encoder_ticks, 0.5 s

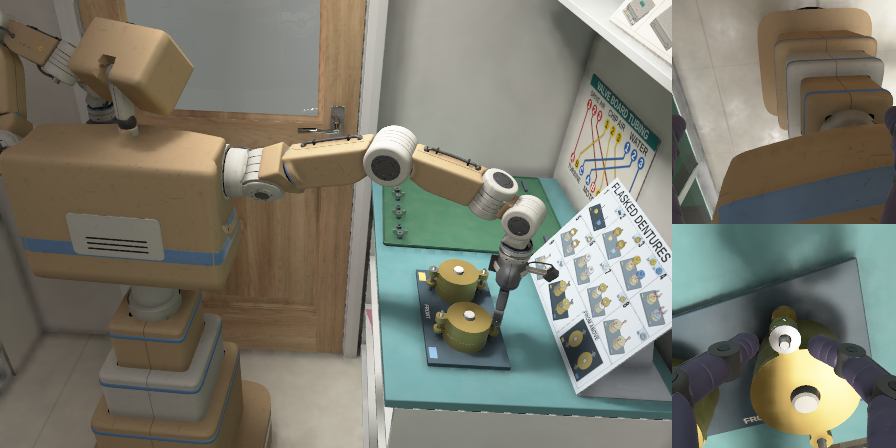R joints 33 122 -119 47 -14 69 -101, -131 -793 93, 0 -1 -100, -95 31 0, 32, tips 0 -25 146, 0 24 147. L joints 139 19 -80 140 -65 46 -45, 185 129 172, 0 0 -100, 0 -100 0, 126, tips 0 75 146, 0 -74 147. Torso joints 432. Base. Camera -1009 -487 895, 82 4 -57, 7 -100 4
2419,3440,695,2585,1883,2836,901,32,0,-25,146,0,24,147,3631,2269,1135,3640,1311,2567,1539,126,0,75,146,0,-74,147,432,0,0,2048

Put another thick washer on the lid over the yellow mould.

2248,3554,934,2806,1817,2770,1029,32,0,-25,146,0,24,147,3631,2268,1135,3639,1311,2567,1539,126,0,75,146,0,-74,147,432,0,0,2048
